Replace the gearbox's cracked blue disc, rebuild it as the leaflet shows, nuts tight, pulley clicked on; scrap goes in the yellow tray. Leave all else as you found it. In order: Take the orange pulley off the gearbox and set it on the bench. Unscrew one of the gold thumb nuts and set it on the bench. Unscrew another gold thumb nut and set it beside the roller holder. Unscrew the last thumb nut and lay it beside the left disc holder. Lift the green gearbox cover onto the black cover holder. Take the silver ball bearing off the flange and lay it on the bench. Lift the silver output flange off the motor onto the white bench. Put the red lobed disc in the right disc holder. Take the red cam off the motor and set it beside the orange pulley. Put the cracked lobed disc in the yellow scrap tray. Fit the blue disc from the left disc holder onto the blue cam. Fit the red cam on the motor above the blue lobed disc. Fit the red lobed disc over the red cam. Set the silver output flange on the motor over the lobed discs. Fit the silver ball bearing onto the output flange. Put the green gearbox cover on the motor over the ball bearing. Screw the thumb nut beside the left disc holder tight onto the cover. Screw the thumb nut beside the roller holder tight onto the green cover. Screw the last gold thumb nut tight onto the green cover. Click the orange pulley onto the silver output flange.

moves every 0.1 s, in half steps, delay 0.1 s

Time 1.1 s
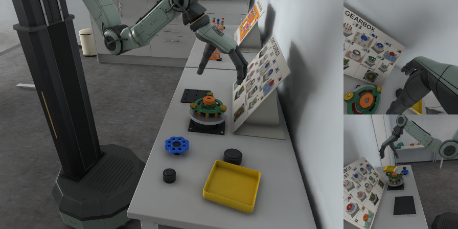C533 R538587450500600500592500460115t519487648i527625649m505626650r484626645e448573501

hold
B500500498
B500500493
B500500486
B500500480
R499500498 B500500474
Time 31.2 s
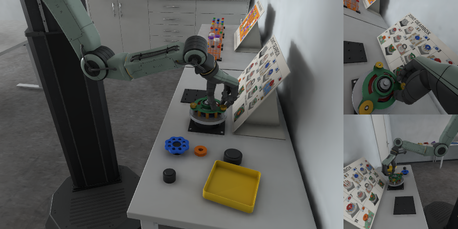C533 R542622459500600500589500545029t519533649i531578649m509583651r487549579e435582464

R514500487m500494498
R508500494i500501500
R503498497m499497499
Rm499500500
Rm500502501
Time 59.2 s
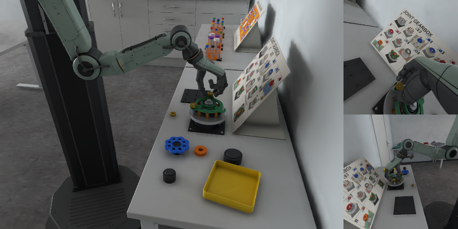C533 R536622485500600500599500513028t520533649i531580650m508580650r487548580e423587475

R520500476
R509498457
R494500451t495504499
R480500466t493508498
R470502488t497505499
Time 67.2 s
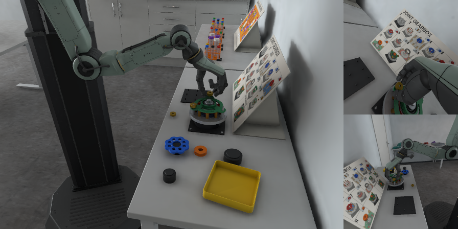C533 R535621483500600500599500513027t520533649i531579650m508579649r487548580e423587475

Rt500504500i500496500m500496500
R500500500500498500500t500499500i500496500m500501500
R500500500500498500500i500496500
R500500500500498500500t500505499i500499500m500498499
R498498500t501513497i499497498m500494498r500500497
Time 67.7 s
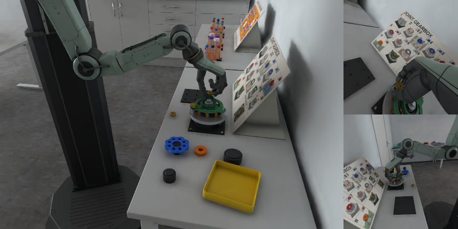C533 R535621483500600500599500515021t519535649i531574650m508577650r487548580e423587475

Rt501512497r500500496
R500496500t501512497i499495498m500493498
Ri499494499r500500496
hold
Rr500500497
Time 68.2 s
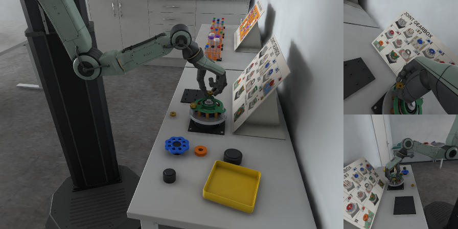C533 R535621483500600500599500515018t520538648i531574649m508576650r487548575e423587474

Rr500501497
hold
Rr500501497
R500498500
R500492500m499493497r500501497
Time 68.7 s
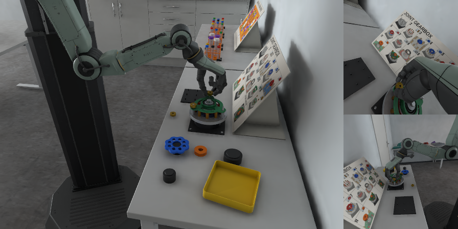C533 R535621483500600500599500515018t520538649i530574650m509575650r487549571e423587475

R500486500
R501480504
R503476513500498500500r500502499
R509484537500496500500
R514496566500496500500
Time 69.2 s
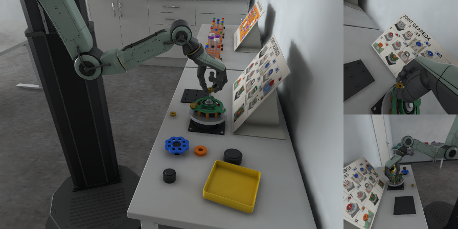C533 R536617484500600500599500516017t520538649i530574650m508575649r487551568e425586475

R521510590500496500500
R523520605500496500500
R523524611500496500500t500514496m500493497
R524530609500496500500t500516495i499494498m500492497
R524536607502496499500t501518494i499493497m500491496
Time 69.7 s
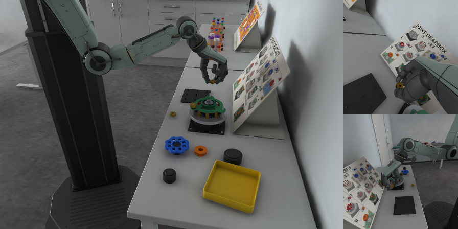C533 R541620509499600499598501520017t520538649i530574650m508575649r487552567e431584482

R525542605502496499500
R522548600500496498500
R518552591500496498500t501517495
R513554569502496499500
R511552546
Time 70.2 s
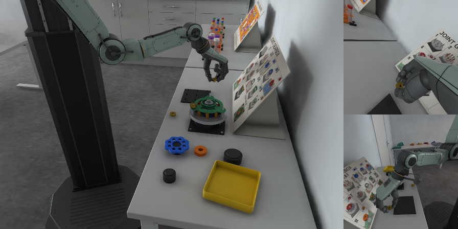C533 R548632537499600499597501523017t519539648i531574649m508575649r487552567e441578493

R506544524
R502536509500498498500
R500524500
R500516498
R500510498t501514496i499495499m500492497
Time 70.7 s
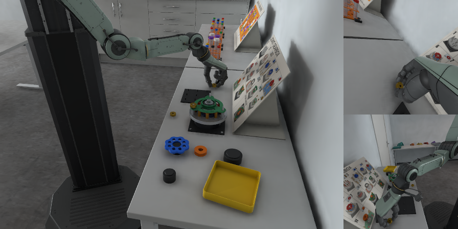C533 R549643544500600499597501525017t519539648i531573649m508575649r487552567e444576496

Rt500511497i499496499m500493498
hold
hold
Rt500506498i500498499m500496498
Rt500501500i501500500m500499500
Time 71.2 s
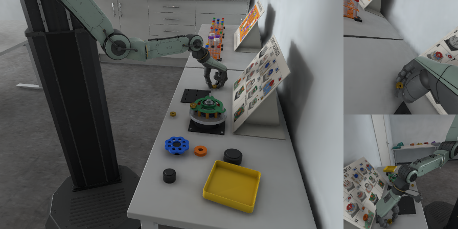C533 R549644544500600500597500525017t519538648i530574649m508576650r487552567e444576496

Rt500499500i500501500m500501500
R498500500500502500500
R498500500500500500500t500499500i499501500m500501500
Rt500499500i500501500m500501500
R500490500t500495500i500505500m500505500r500500501
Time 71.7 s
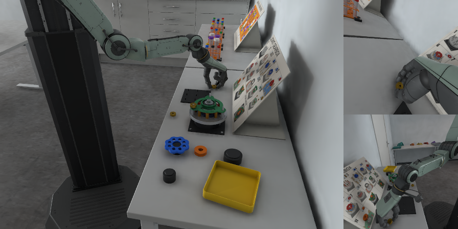C533 R549644544500600500597500525021t519537649i530576650m508578650r487552567e444576496

R500476498500502500500t500490500i500509500m500508499r500498505
R497458489500514500500t500493500i500507500m500506499r500498506
R488448472500528500500m500502500r500499506
R478444447500540500500r500499507
R470446424500548500500r500499506
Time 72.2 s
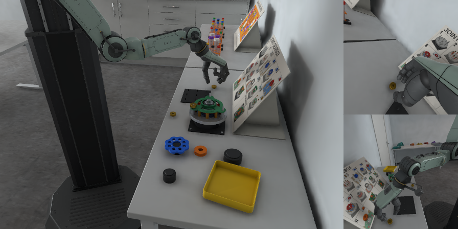C533 R548635540500600500599500511037t519529649i531584650m508584650r487550574e441578495

R465452411500552502500r500498505
R463460404500550502500
R463466402498548501500
R462470399498550501500
R462474399498550501500
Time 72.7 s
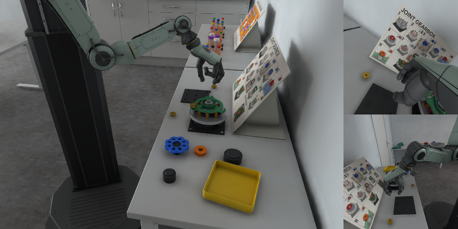C533 R538623514501600501593500464037t519528649i531584650m508584650r487548580e430583489

R462478398498548501500
R462478399498548501500
R460480397499550504500
R460482397500550502500
R462486399498552501500
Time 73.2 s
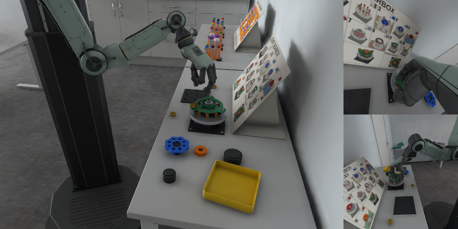C533 R527616486501600501567500426037t519528649i531584650m508584650r487548580e424586483

R464490406497552503500
R468494415498548501500
R477500436498540501500
R484504457498532501500
R491504477498522501500
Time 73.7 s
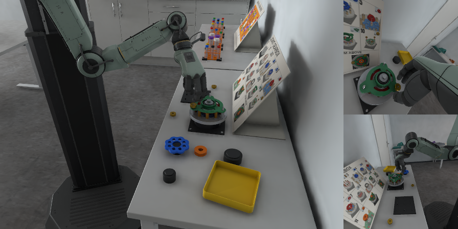C533 R518615465501600501530500405037t519528649i531584650m508584650r487548580e424586479

R496504491500514502500
R499504498
hold
hold
hold
hold
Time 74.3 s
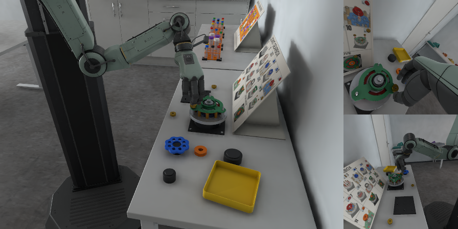C533 R517616463500600500521500402037t519528649i531584650m508584650r487548580e426586479

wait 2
R500510500
R500520500
R500524500
R500524500
R500520500
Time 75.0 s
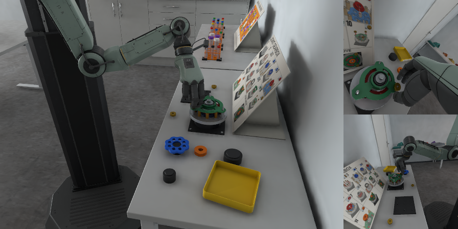C533 R517620463500600500521500402037t519528649i531584650m508584650r487548580e425586479

R498514500
hold
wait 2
Rt500503500i500498500m500497500
Rt500505500i500497500m500495500
Ri500497500m500495500
